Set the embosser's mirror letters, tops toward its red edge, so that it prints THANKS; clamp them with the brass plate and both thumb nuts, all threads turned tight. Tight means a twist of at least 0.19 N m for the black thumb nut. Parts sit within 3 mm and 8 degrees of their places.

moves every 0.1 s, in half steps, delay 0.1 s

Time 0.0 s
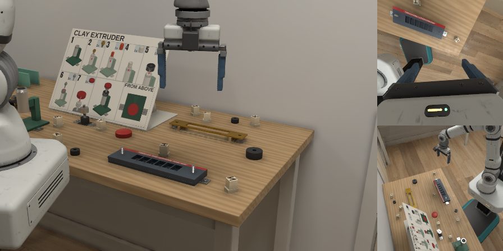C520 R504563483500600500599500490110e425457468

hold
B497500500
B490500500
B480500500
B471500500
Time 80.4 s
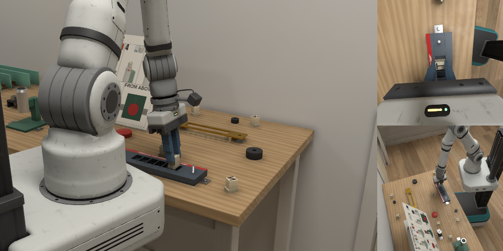C520 R494617509515598491451499413021e475471487

R504502501501496498500
R505502504501494498500
R503502505
R503502505500498500500
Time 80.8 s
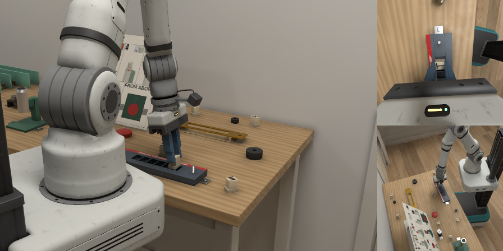C520 R495617509516598491452499412021e475471487

hold
hold
R499498504503502500500
R498494506504504501500
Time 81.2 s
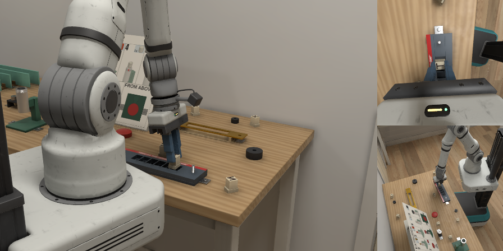C520 R495617509516598490453499412021e475471487

R498494506503504500500
R500494500
hold
hold
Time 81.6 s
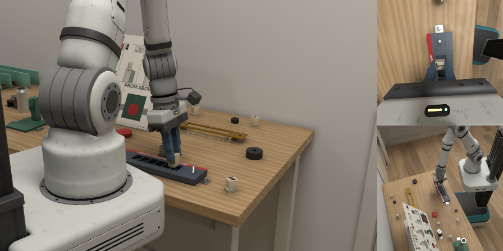C520 R494616510516598492451500413021e475470486

hold
R501500498
R504500495502502501500
R506500492
R506500492500502500500
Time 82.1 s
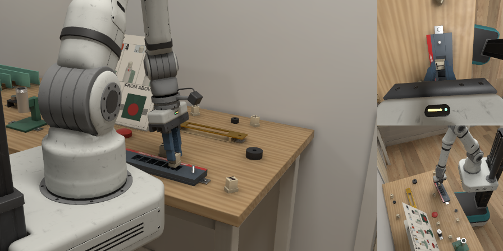C520 R495616509515599492450501413021e475470486

R504500495
R501504498
R500508500
R500510500
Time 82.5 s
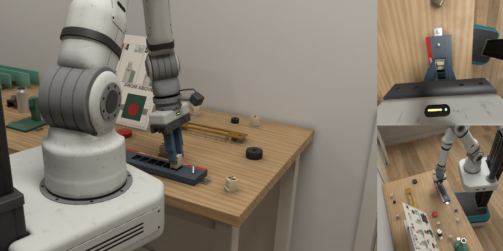C520 R496616508515598492450500414021e476470485

R500512500
R502514501
R500500500
hold
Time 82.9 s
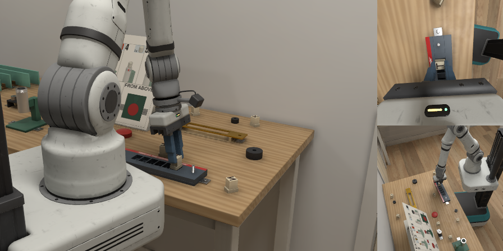C520 R496617508515598492450500414021e476471487

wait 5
R500502500
R500504500
hold
hold
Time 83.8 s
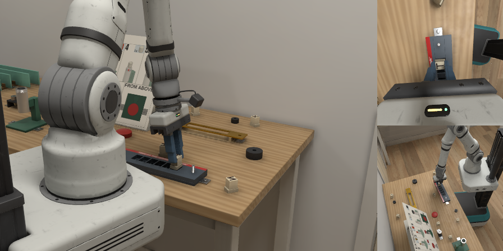C520 R496617508515598492450501414021e476471486

hold
R502504501
hold
hold
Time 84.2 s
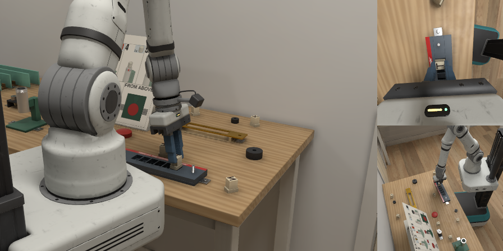C520 R496617508515598491450500414021e476471486

R501504498
hold
R500504500
hold
R497504500
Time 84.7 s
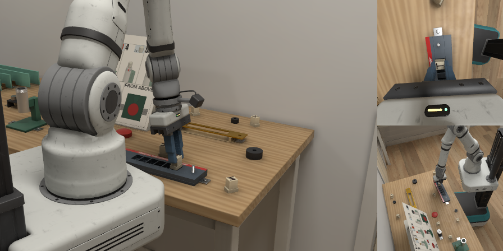C520 R496617508515599492450500414021e476471486

hold
R499504504
hold
R502504504
